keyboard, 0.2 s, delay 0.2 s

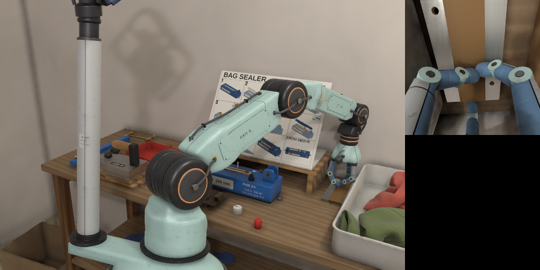R 475 644 1224, -5 100 -7, -42 4 91, 40, tips 0 1 136, 9 8 143, -62 36 147. Base. Camera 665, 0 35 94, 100 1 0

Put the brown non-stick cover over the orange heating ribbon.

> a3 r1 s4 thumb 0 1 -1
